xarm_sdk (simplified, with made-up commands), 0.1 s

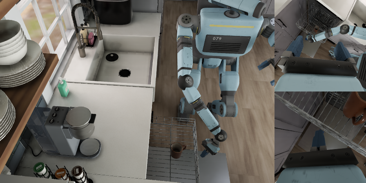R 751 -124 650, 46 -53 -72, -76 -65 0, 0. L 603 89 1242, 25 -76 -59, -92 -38 10, 94. Camera 1503 -443 2049, -67 -9 -74, -11 99 -2
right.set_servo_cartesian([751.4, -124.1, 649.9, 179.8, -44.3, -49.0])
right.set_gripper_position(0)
left.set_servo_cartesian([602.6, 88.7, 1242.0, 170.0, -52.9, -59.2])
left.set_gripper_position(850)

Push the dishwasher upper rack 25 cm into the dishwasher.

right.set_servo_cartesian([752.2, -139.4, 648.4, 179.8, -44.3, -49.2])
right.set_gripper_position(3)
left.set_servo_cartesian([602.6, 88.5, 1242.1, 170.0, -52.9, -59.2])
